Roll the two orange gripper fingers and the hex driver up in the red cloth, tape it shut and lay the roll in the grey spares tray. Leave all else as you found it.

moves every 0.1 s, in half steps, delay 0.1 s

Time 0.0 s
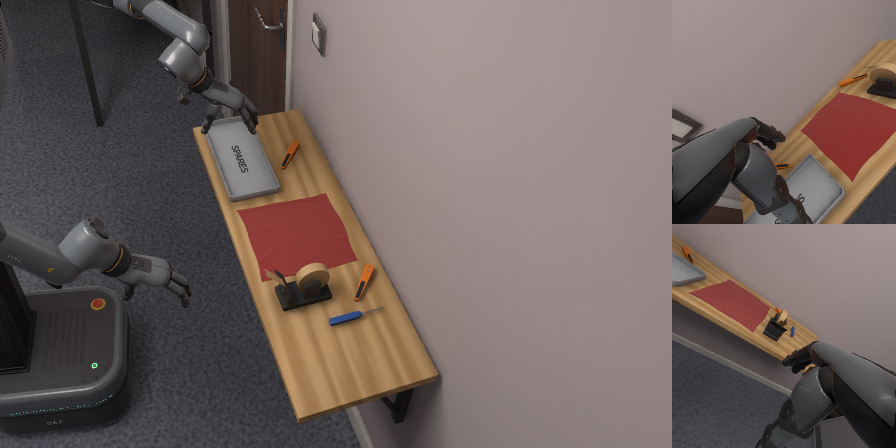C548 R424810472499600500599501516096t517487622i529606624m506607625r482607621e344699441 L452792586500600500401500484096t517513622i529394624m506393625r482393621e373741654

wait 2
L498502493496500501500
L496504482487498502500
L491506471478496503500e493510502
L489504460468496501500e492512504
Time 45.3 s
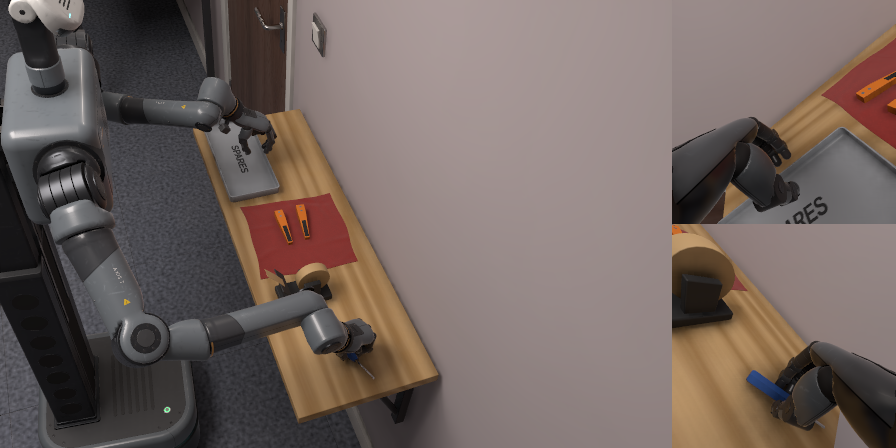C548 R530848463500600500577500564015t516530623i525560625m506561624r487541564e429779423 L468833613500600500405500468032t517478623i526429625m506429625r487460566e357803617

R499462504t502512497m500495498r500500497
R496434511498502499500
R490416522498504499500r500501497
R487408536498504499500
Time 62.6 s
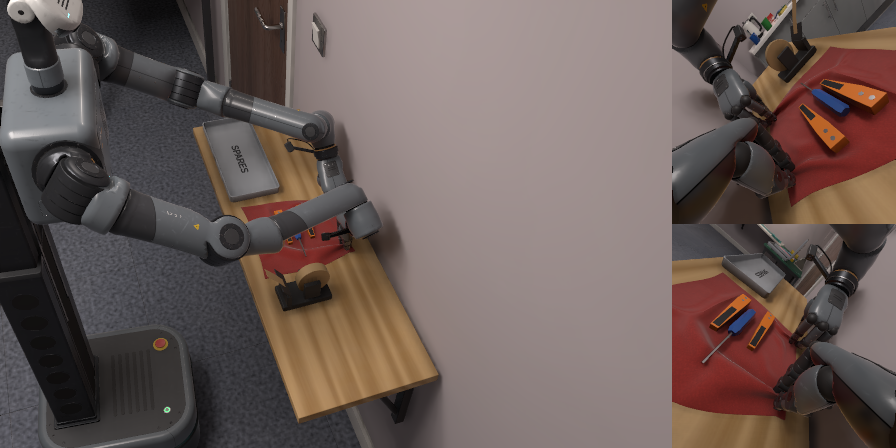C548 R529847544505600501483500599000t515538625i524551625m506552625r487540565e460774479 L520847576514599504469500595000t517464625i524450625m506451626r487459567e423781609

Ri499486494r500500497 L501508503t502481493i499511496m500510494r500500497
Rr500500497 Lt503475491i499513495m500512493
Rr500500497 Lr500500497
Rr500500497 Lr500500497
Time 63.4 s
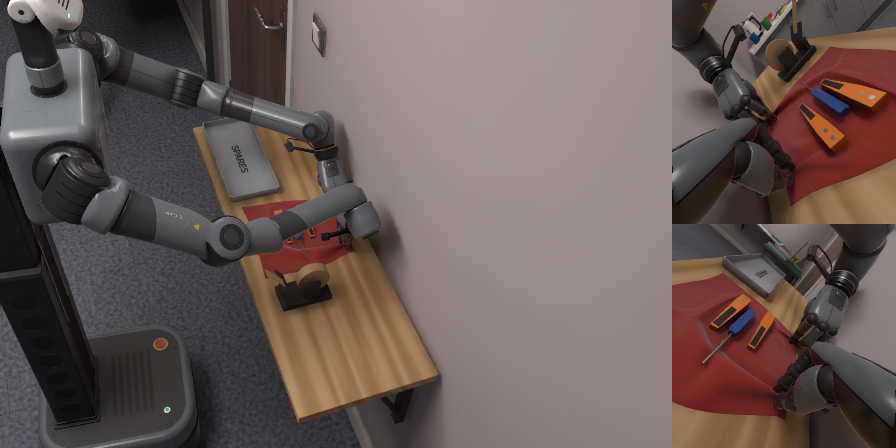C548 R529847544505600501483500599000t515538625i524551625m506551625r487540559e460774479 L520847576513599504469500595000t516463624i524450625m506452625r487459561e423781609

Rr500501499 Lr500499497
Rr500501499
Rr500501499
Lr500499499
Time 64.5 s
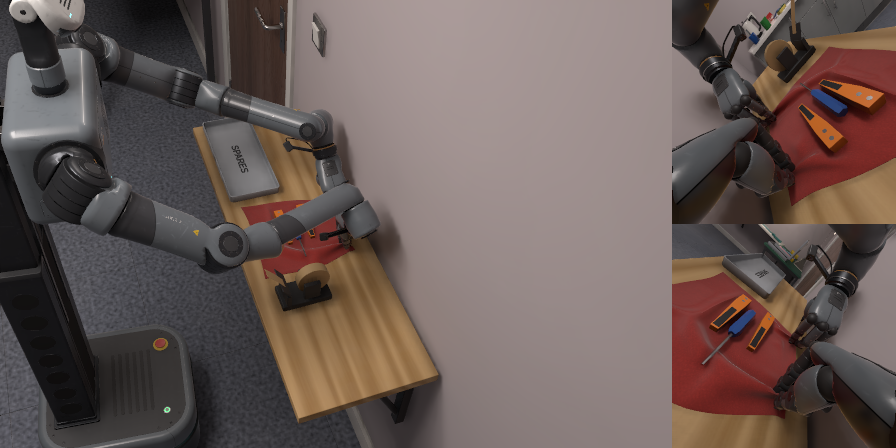C548 R528846544509600502483500599000t515538625i524551625m506551625r486543556e460775475 L519845576516599505469500595000t516463624i524450625m506452625r486457556e422782611

R449460483506500477500t504523492i499488495m500491495 L448460485505500485500t503480493i499510496
R440468483508500479500t504522492 L440470483503500486500t502481493m500508495
R438478482507500481500t504522493i499489496 L440480483502500488500t502482494i499510496
R438486482504500482500t504522493m500492496 L440490484503500486500t502483494
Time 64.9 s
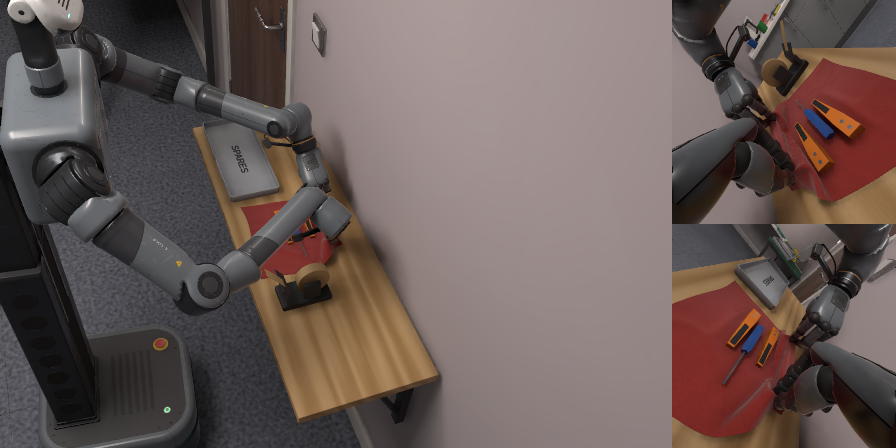C548 R518838541525597507483497598000t515538625i524550625m506551625r486543556e452781454 L508837573527596508469500595000t516463624i524450625m506452625r486457556e409787621

R437492481505500481500t504521493 L438494484504500482500
R434496482508500479500i499490496 L434496482507502481500
R435500481508500479500 L433500480508502479500
R435506481506500479500 L433506480506500479500m500508496
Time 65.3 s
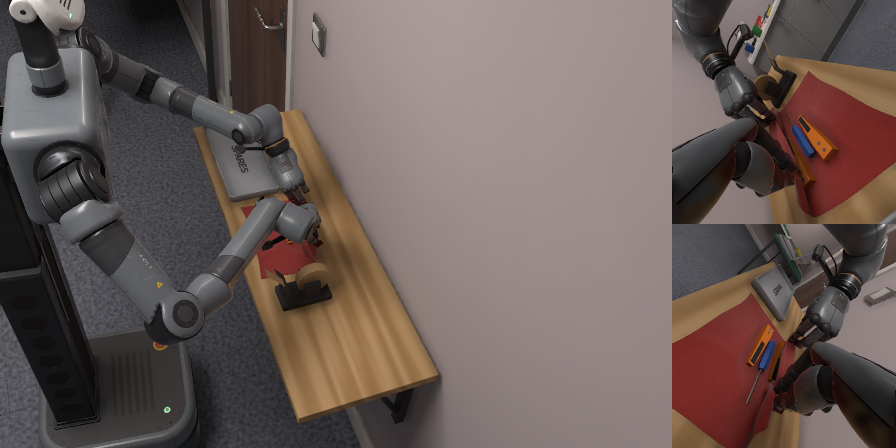C548 R504836537539591511482495598000t515538625i524550625m506552625r486543556e441785440 L495835570539591512470500595000t516463624i524450625m506452625r486457556e393792626

R437512481506500477500 L437512481506500477500
R442520485508500473500 L442520485508500473500t502484494i499509496
R448526485506500470500 L446526485508500471500
R464526489507500475500 L462524488507500475500
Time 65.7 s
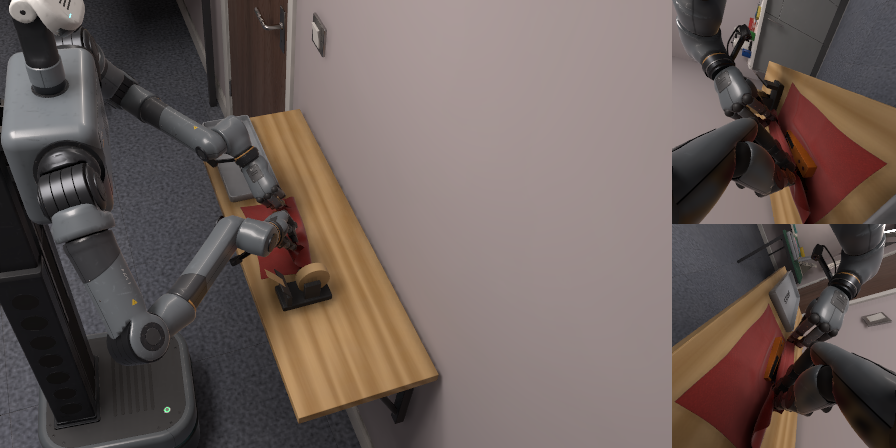C548 R492839534555582516481494598000t515538625i524550625m506552625r486543556e425790430 L482838566555582516469501595000t516463624i524450625m506452625r486457556e376797626

R481520493505500481500 L479520494507502481500
R494514498502500488500 L494514498t502488496i499507497m500506497
L500506500t501489497i499507498m500505497
Lt501491498i500506498m500504498r500500501
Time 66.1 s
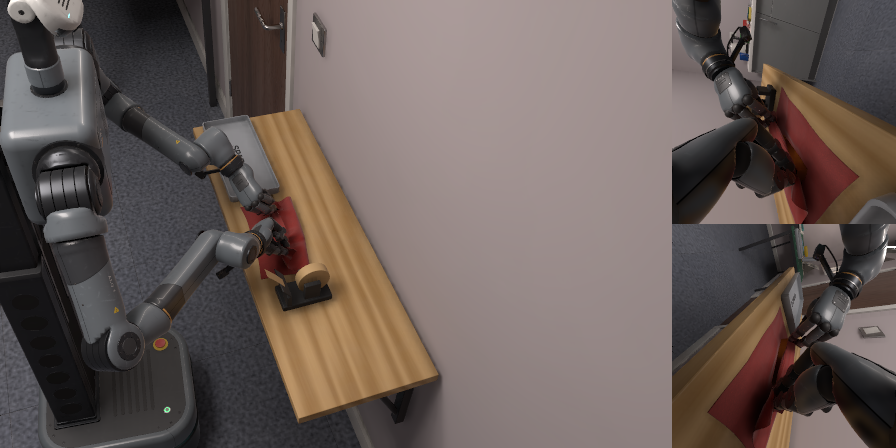C548 R488842532565574518480493598000t515538625i524550625m506552625r486543556e414794429 L478841565564574519470501595000t516463624i524449625m506452625r486457556e365800622

hold
hold
Lr500501501
R500498500
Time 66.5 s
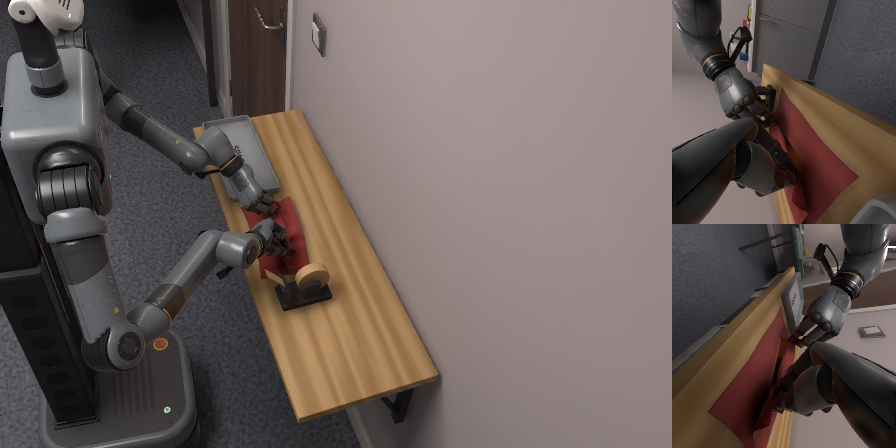C548 R488842532565574518480493598000t515538625i524550625m506552625r486543556e413794429 L478841565564575519470501595000t516463624i524449625m506451625r486457557e365800622

R497498501
Lr500500501
L500500500
hold
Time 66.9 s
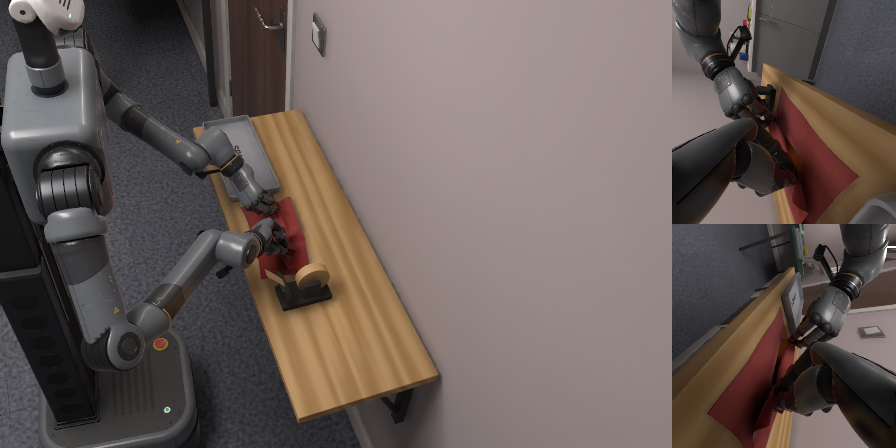C548 R488842533565574518480493598000t515538625i524550625m506552625r486543556e413794429 L478841565564575519470501595000t516463624i524449625m506451625r487458558e365800622

hold
hold
hold
hold
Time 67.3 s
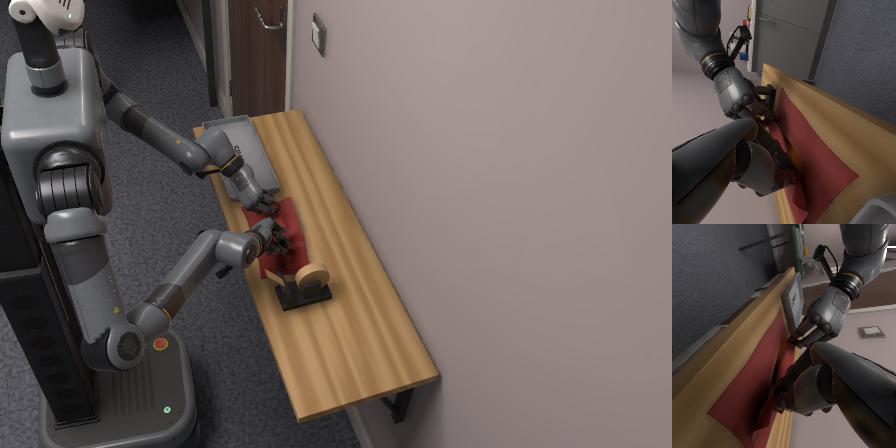C548 R488842533564574518480493598000t515538625i524550625m506552625r486543556e413794429 L478841565564575519470501595000t516463624i524449625m506451625r487458559e365800622

hold
hold
hold
hold
hold
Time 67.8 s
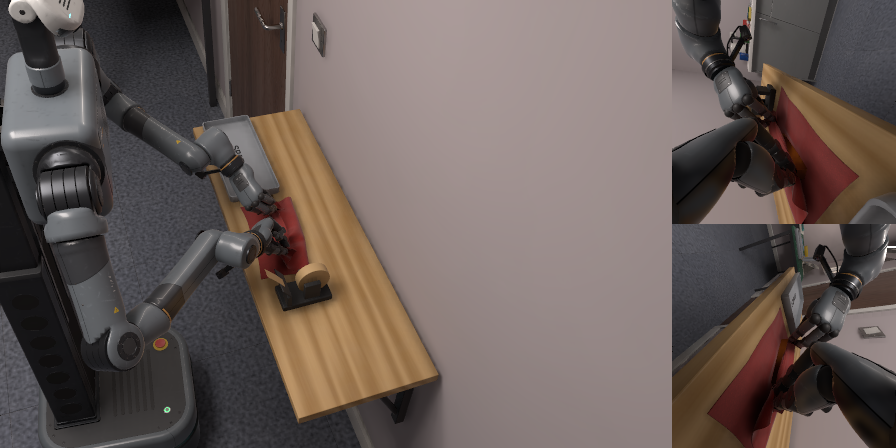C548 R488842533565574518480493598000t515538625i524550625m506552625r486543556e413794429 L478841565564575519470501595000t516463624i524449625m506451625r487458559e365800622

hold
hold
hold
hold
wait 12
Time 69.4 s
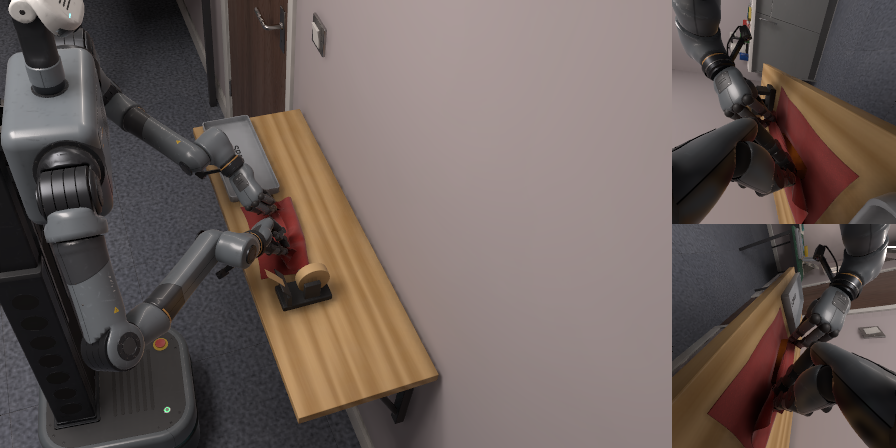C548 R488842533565574518480493598000t515538625i524550625m506552625r486543556e413794429 L478841565564575519470501595000t516463625i524449625m506451626r487458559e365800622

hold
hold
hold
hold
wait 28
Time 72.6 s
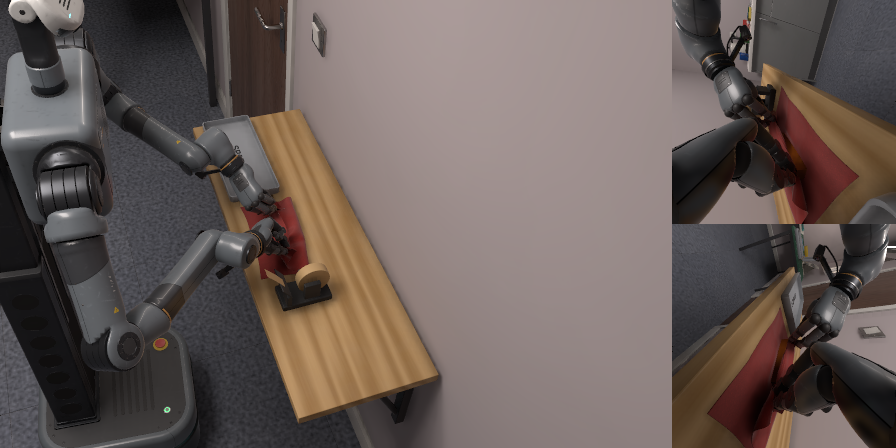C548 R488842533565574518480493598000t515538625i524550625m506552625r486543556e413794429 L478841565564575519470501595000t516463625i524449625m506451626r487458559e365800622

Rt503516495i500494498m500496497r500500501 Lt501494498i500502499m500501498r500500501
Rt502502498i501508502m500506499r500499505 Lt500503499i501492501m500490500r500501504
Rt502489499i501516501m500516499r500498508 Lt500511499i502483500m500482499r500501506
Rt502485499i502518500m500517500r500500507 Lt500514500i502482500m500481500r500500506
Ri501515498r500499505 Lt500511500i502484499r500501504
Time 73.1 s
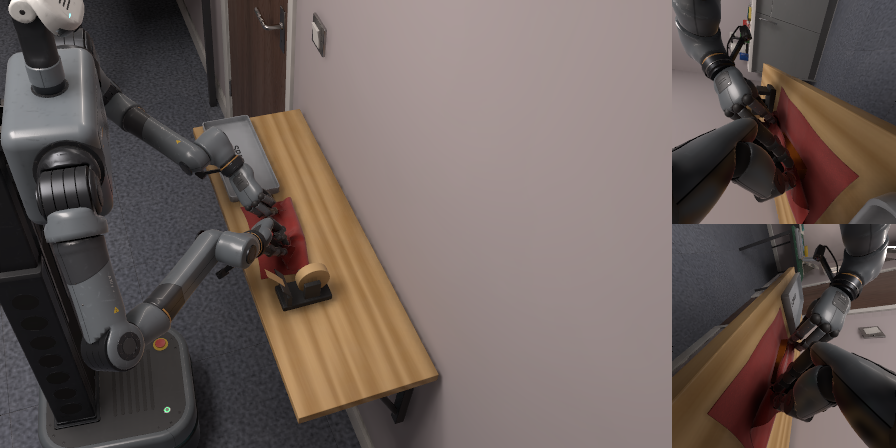C548 R488842533565574518480493598011t516534624i525560627m506562624r487541563e413794429 L478841565564575519470501595013t517469624i525439625m506438625r487459564e365800622

Ri501507498r500499503 Li501489499
Li500496500
Li500501501
Li500503501
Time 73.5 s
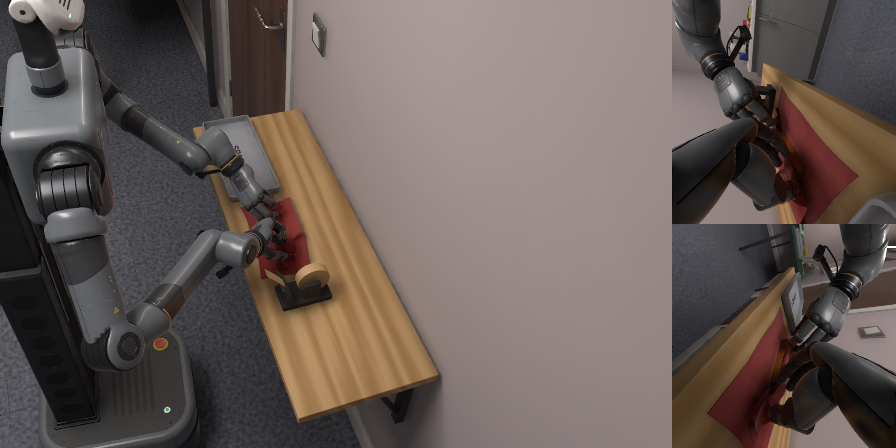C548 R488842533565574518480493598030t517524624i526570624m506570625r487540566e413794429 L478841565564575519470501595032t517477624i526427624m506430625r487460566e365800622

Li500503500
R499490497499500504500 L498490499499500502500
R497476497497500508500 L496476501498500506500
R493478495496498516500 L491476501495500515500
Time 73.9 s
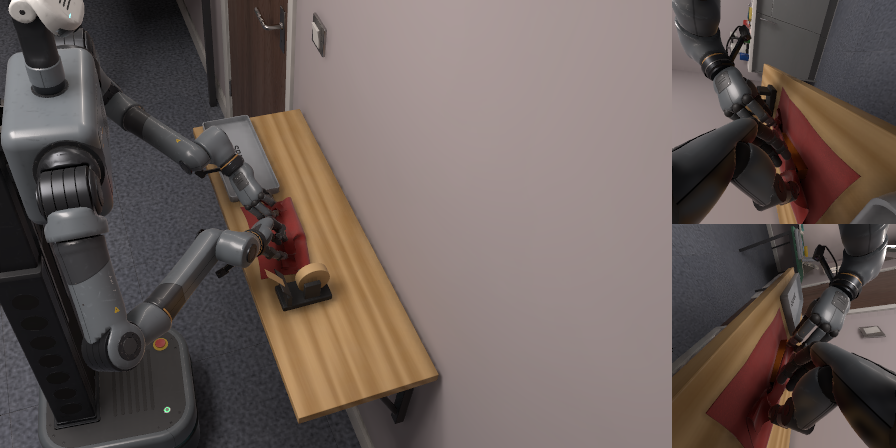C548 R488841532564575518480493598030t517523624i526570624m506570625r487540567e414794429 L478841565563575519470501595031t516477624i526430625m506430625r487460566e365800622

R488490491493496525500 L487490502493498525500
R487498489491496531500 L484498503491498531500
R485502488490498535500 L482502502490500535500
R485504488488498534500 L480502501490500535500e529486515
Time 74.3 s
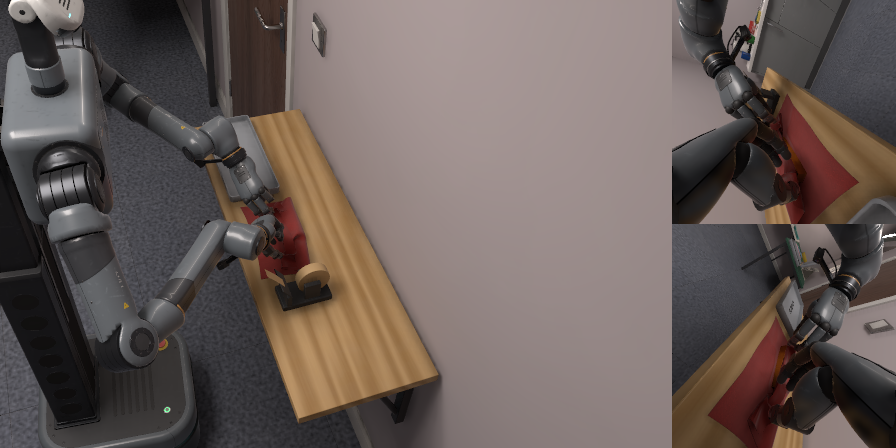C548 R485839530548587515480495598030t517523624i526570624m506570625r487540567e421788426 L474838565548587514469501595031t516477624i526430625m506430625r487460566e370797627

R485502488488496534500 L480502501491500535500
R485502488490496535500 L480502501491500535500
R485504488490496535500 L482502502490500535500
R485506488490496535500 L482504502490500533500
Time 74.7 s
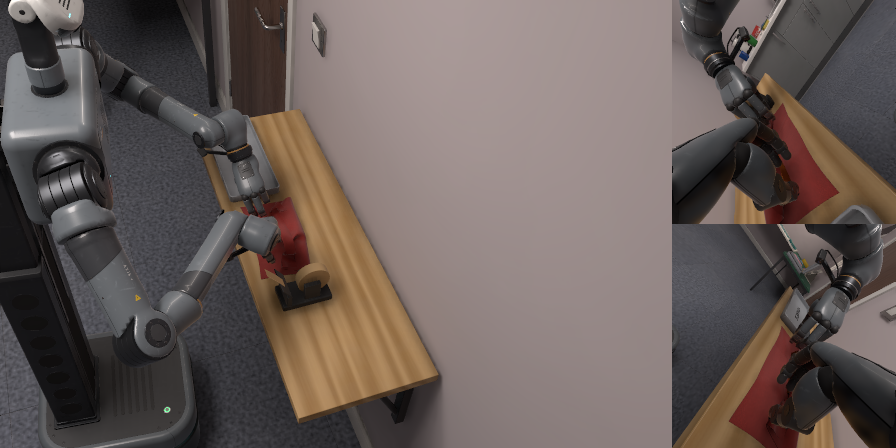C548 R480840527525597507478498598030t517523624i526570624m506570625r487540567e430782426 L469839565524597508470500595031t517477624i526430625m506430625r487460566e376794630

R485506488490496533500 L482506502490498533500
R488510491492498527500 L485512501492498529500
R491518495495498519500 L489518500495500519500
R495518496496498511500 L494516500497500509500
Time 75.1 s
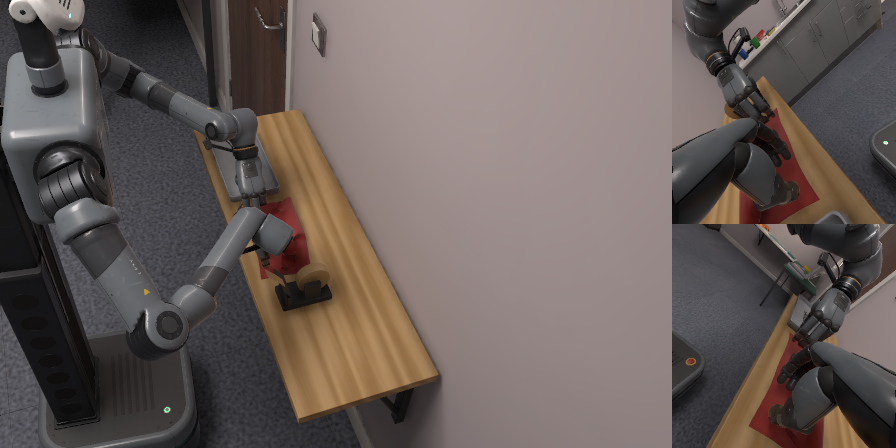C548 R477842525503600501476500597030t517523624i526570624m506570625r487540567e436779428 L465841565503600502469499595031t517477624i526430625m506430625r487460566e381792631

L498508499499500504500
hold
hold
R504510501 L506510502
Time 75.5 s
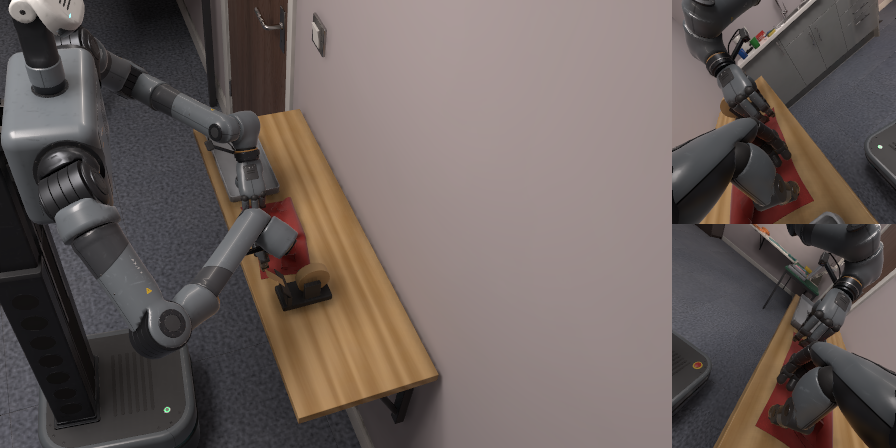C548 R476844525500600500476500597030t517523624i526570624m506570625r487540567e437780429 L465843565500600501469499595031t516477624i526430625m506430625r487460566e382793630

R508520503 L509520503
R508522503 L508522503
R504518501 L504518501
R500510500 L500510500
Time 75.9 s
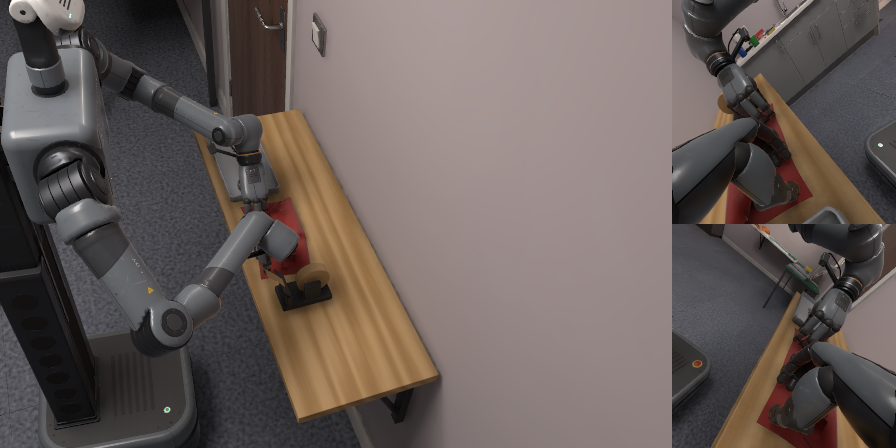C548 R478847525500600500476500597030t517523624i526570624m506570625r487540567e437781431 L466846566500600501469499595031t516477624i526430625m506430625r487460566e382793629

hold
hold
Rt500501500i500500501 Li500499500
Rt500504500i500499501m500497500 Lt500497500i500502500m500503500
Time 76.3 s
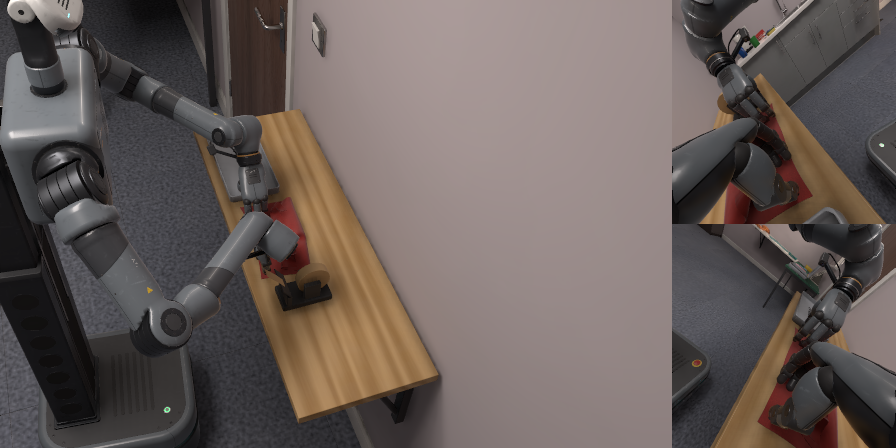C548 R478847525501600500476500597030t517523624i526570624m506570625r487540567e437781431 L466847565500600500469500595030t516477624i526431624m506430625r487460566e382793629

R499506504t500506500i500496500m500495500 L501506498t500495500i500504500m500505500
R497506508i500495500m500495500 L502506494t500495500m500505500
R497504509t500505500i500495500m500495500 L503506492t500495500i500504500m500505500
R497504509t500505500i500495500m500495500 L503504492t500496500i500504500m500505500
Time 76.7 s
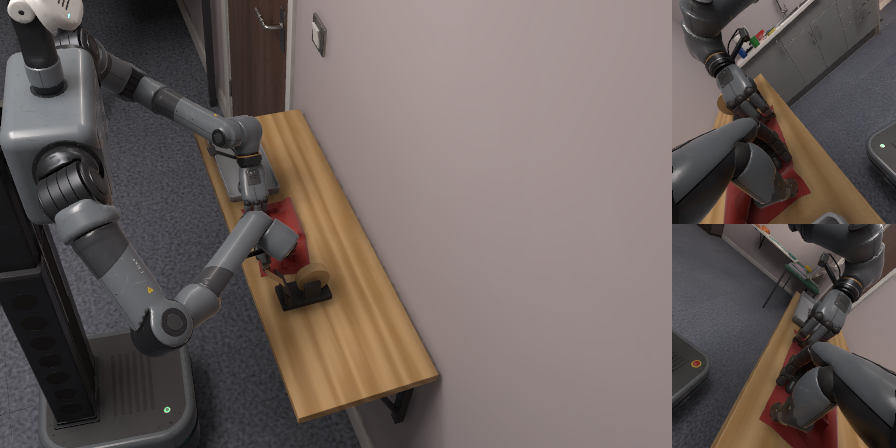C548 R477847526500600500476500597022t516527624i525565625m506565625r487540567e437782432 L466847564500600500469500595021t516473624i525435624m506435625r487460566e383794629

R498504510t501505500i500495500m500495500 L503504492t500495500m500505500
R498504510t501506500i500495500m500495500 L503506491t500495500i500503501m500505500
R497504509t501506500i500495500m500495500 L503504491t500494500i500503501m500505500
R497504509t500506500i500495500m500495500 L502504490t501494499i500503500m500505500
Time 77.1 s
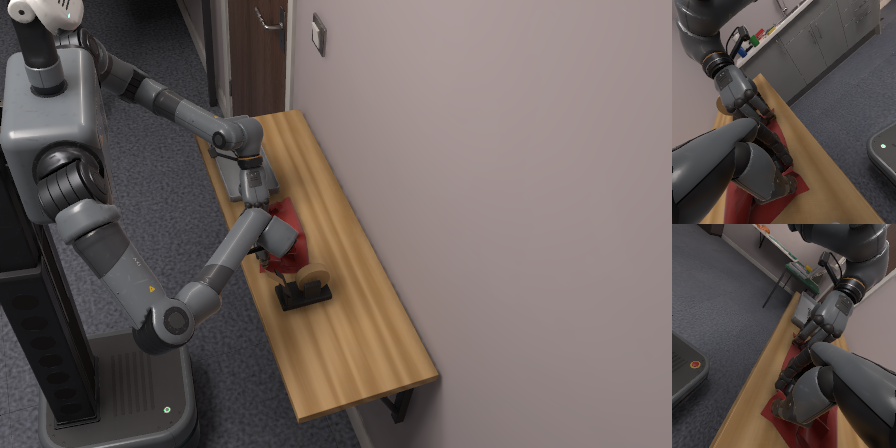C548 R477847528500600500476500597010t517532624i525559625m506559625r487540567e438782433 L467847563500600501469499595011t516469624i525441624m506442625r487460566e384794628

R497504508t500507500i500495500m500495500 Lt501494499i500504500m500505500
Rt500507499i500495500m500494500 L501506496t500494500i500504500m500505500
Rt500507499i500495500m500494500 L500504500t500496500m500505500
Rt501507499i499494499m500494499 Lt500495500i500504500m500505500
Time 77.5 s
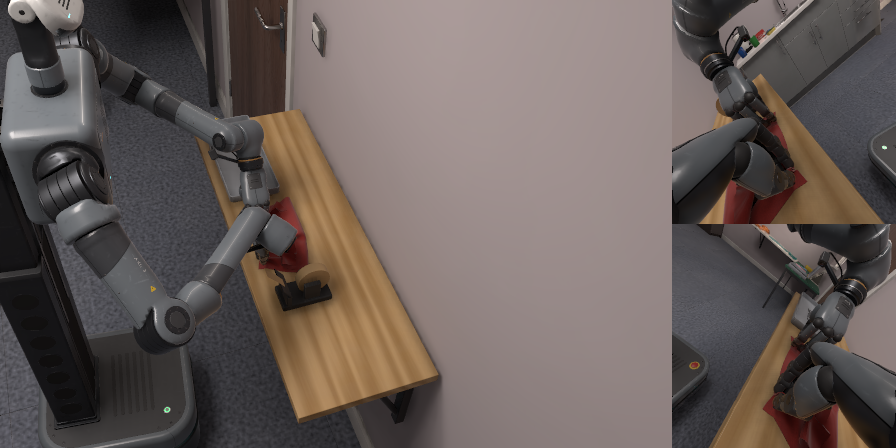C548 R476847529500600500476500597000t516537624i524553625m506552625r487540567e438783433 L467847561500600501469499595000t517463624i524446624m506448625r487460566e385794627

Rt501506498i500497499m500497498 Lt500494499i500505500
Rt502515495i499493497m500493496r500500498 Lt500498499m500502499
Rt503523491i499488495m500490494r500500497 Lt501495499i500503499m500503499
Rt503525490i499487495m500488494 Lt502487496i500506497m500506497r500500499
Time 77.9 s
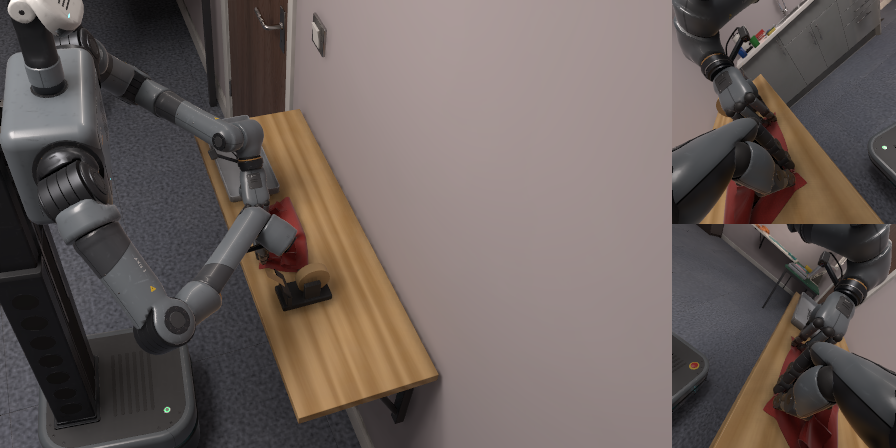C548 R476847529500600500476500597000t516538624i524552625m506551625r487540565e438783434 L467847561500600501469500595000t516463624i524448625m506450625r487460566e385794627

Rr500500497 Lt503479493i499509496m500510495r500500497
Rr500500497 Lt503475490i499512495m500512493
Rr500500497 Lr500500497
Rr500500497 Lr500500497
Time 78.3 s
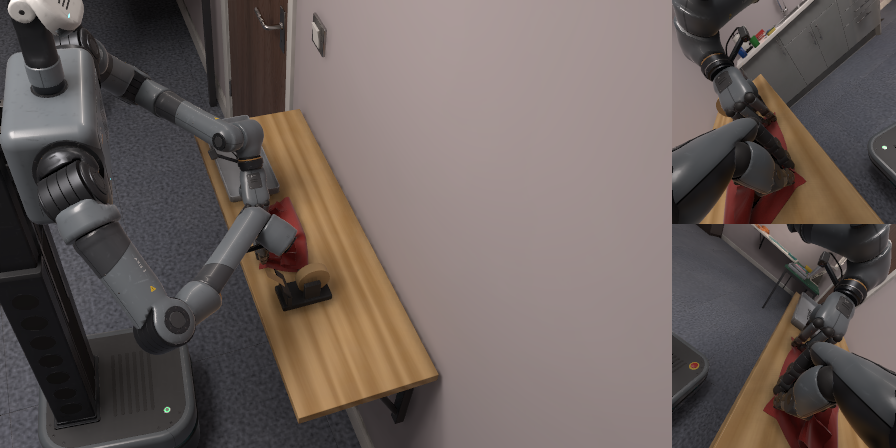C548 R476847529500600500476500597000t516538624i524551625m506550625r487540562e438783434 L467847561500600501469500595000t516462624i524447625m506450625r487460564e385794627

R503502499501502503500t503524491m500490494 L501502503501500503500t503477491i499512495m500511494r500500497
R507488498503502510500t503522492i499489496m500490495r500501497 L505488504498500510500t503479492i499511496m500510495r500500497
R513472498505500517500t503521492i499490496m500491495 L512472507496500518500t503480493i499510496r500500497
R529460502506500524500t503520493 L526458510494500523500t503481493m500509495
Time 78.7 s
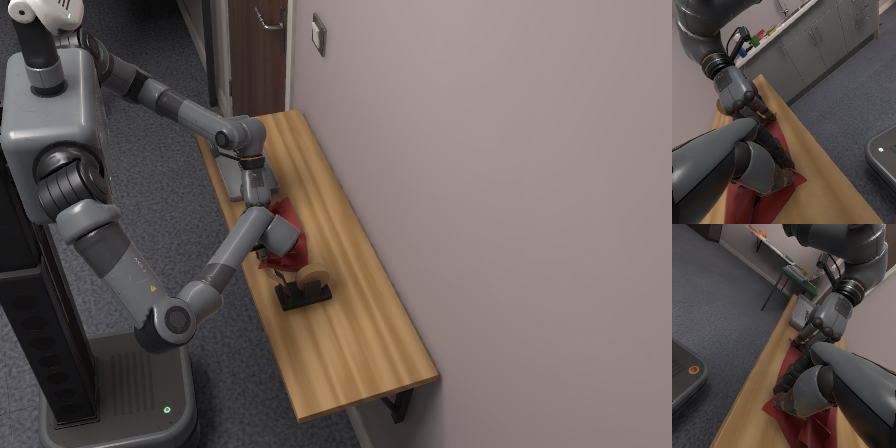C548 R477845529496600501476498597000t516538624i524551625m506550625r487541558e438783434 L468845562495600500469499595000t516462624i524447625m506450625r487460560e386794627

R542456509508502531500t503519493i499491496r500501499 L538454512492500527500t502482493i499509496r500499498
R553462513505502532500m500492496 L548460513492498529500t502482494
R560472516502502529500t503518494i499491497r500501499 L558472515492498529500t502483494r500499499
R564486517499502527500 L562488516492500529500i499509497m500508496r500499499
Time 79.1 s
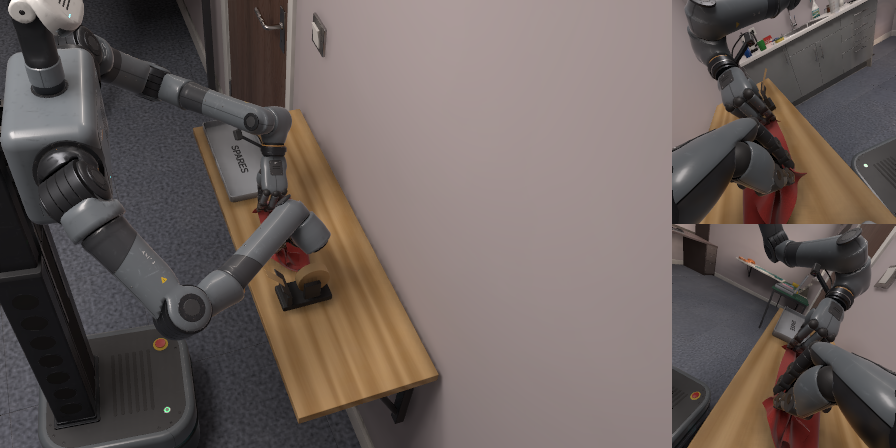C548 R486837531475597506479489597000t516538624i524552625m506550625r487542557e445781440 L475836564476597494469498595000t516461624i524447625m506450625r487459558e399790626

R563498519494500528500 L562500518491500531500r500499499
R560510517492500527500 L552512515491500531500r500499499
R550520514490500526500 L538520512492500527500
R533526508492500523500t502518494 L524524509494498521500r500499500
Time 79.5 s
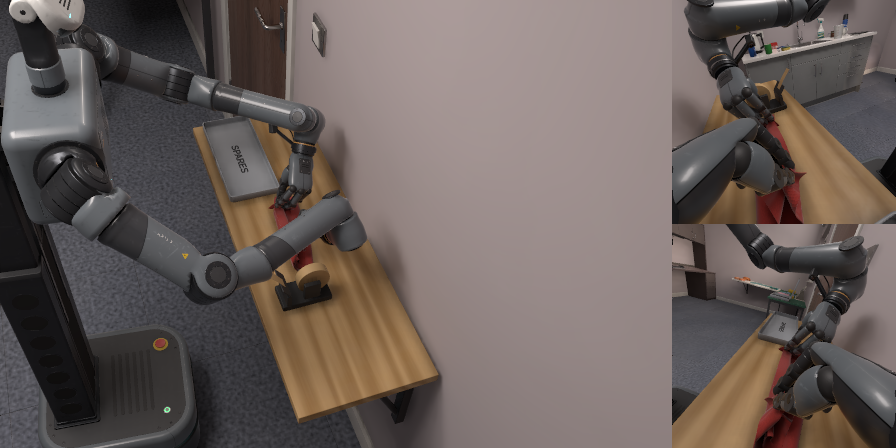C548 R497837535458591503481488598000t516538625i524551625m506550625r486542556e456778458 L486836567457590488470498595000t516462624i524447625m506450625r487458557e416784616

R515522505494500517500 L513520505496498516500
R504512499497500509500 L503510503499500508500
L498502499
R499500497
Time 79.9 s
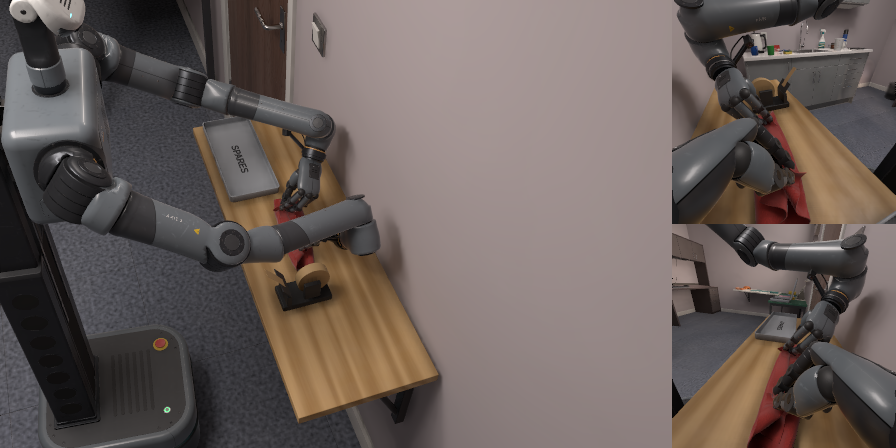C548 R501841536445584499483490598000t516538625i524551625m506550625r486542556e460774476 L489840568446583485470498595000t516462624i524447625m506450625r486457557e425780608

hold
Lt502484495
hold
hold
